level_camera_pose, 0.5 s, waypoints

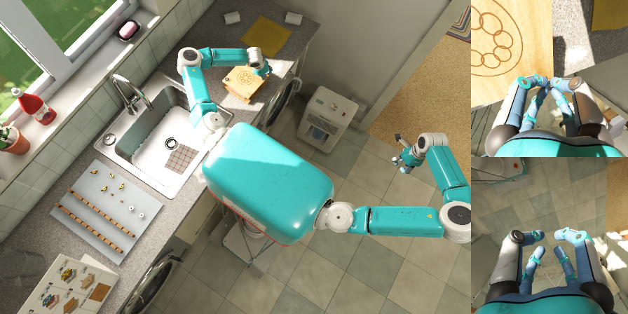R 632 1208 423, 0 100 1, 99 0 -12, 26, tips 0 -20 123, 20 0 123, 0 20 123, -20 0 123. L 109 1341 957, 27 92 28, -8 -26 96, 10, tips 0 11 122, 12 0 122, 0 -12 122, -13 0 122. Base. Camera 1438, -2 93 35, 100 3 0
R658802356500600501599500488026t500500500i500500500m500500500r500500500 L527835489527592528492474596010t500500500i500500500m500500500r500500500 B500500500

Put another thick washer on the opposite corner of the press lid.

R658802356500600501599500489027t500501499 L527836489527592527492474596000t500493496i490500495m500509495r509500495
